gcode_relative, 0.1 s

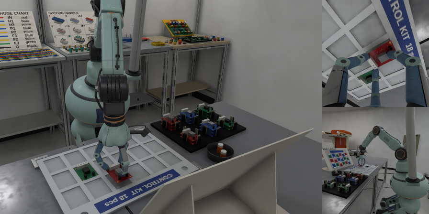R 514 -201 35, 1 1 -100, 52 -85 0, 48, tips 0 -26 147, 34 20 147, -26 15 147. Base. Camera 1119 -484 528, -74 54 -40, 57 82 5

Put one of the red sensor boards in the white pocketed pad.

G91 G1 X0.0 Y0.1 Z-1.4 A0.0 B0.0 C0.0 S33.4
